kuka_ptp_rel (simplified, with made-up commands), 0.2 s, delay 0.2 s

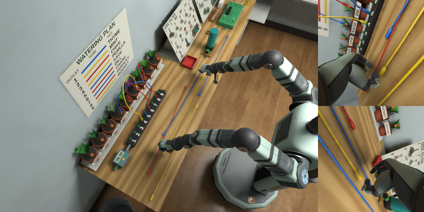R joints 128 -2 -8 92 7 2 -10, 615 -307 42, 0 -34 -94, 100 0 0, 11, tips 15 23 90, 14 56 92, 6 36 62, -9 34 55. L joints 128 3 -2 91 14 3 -15, 622 304 41, 1 33 -94, -100 0 -1, 11, tips 15 -23 90, 14 -56 91, 5 -37 62, -8 -33 56. Torso joints 636. Base. Camera 495 602 1151, 23 -43 -88, -89 -46 -1

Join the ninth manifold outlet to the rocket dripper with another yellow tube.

R: PTP_REL {A1 -0.49, A2 -0.09, A3 0.12, A4 -0.28, A5 0.29, A6 0.08, A7 0.37}
R: GRIP(11.2)
L: PTP_REL {A1 -0.44, A2 -0.12, A3 -0.05, A4 -0.33, A5 0.11, A6 -0.02, A7 -0.02}
L: GRIP(10.4)
